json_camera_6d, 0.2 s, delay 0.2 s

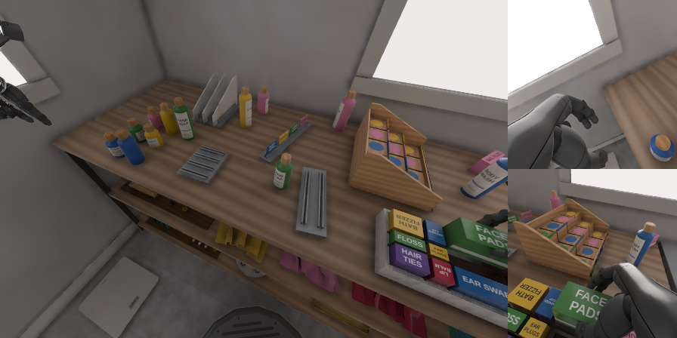R 496 143 390, -47 43 77, 41 -67 62, 50, tips 16 14 124, 24 79 125, 6 79 125, -10 43 56, -22 42 51. L -558 -131 485, 7 51 86, 93 28 -24, 42, tips 15 -18 125, 24 -75 125, 6 -75 125, -10 -40 66, -21 -39 60. Base. Head -6 40. Camera 490, 1 -68 -74
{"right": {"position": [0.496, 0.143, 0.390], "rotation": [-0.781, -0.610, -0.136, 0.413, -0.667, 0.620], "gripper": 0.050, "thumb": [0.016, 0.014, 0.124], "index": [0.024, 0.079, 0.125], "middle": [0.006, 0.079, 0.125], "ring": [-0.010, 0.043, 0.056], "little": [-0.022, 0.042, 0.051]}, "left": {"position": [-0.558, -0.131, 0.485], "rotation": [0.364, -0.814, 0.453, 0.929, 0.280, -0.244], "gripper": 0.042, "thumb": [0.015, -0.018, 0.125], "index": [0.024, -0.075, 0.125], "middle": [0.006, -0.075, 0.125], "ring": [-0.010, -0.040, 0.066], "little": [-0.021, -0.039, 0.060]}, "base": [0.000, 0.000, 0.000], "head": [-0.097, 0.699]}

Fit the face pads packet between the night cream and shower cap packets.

{"right": {"position": [0.494, 0.151, 0.396], "rotation": [-0.790, -0.602, -0.121, 0.413, -0.667, 0.621], "gripper": 0.035, "thumb": [0.017, 0.026, 0.123], "index": [0.024, 0.073, 0.125], "middle": [0.006, 0.074, 0.124], "ring": [-0.010, 0.043, 0.056], "little": [-0.021, 0.042, 0.051]}, "left": {"position": [-0.558, -0.131, 0.485], "rotation": [0.364, -0.814, 0.453, 0.929, 0.279, -0.245], "gripper": 0.042, "thumb": [0.015, -0.018, 0.125], "index": [0.024, -0.075, 0.125], "middle": [0.006, -0.075, 0.125], "ring": [-0.010, -0.040, 0.067], "little": [-0.021, -0.039, 0.060]}, "base": [0.000, 0.000, 0.001], "head": [-0.094, 0.699]}
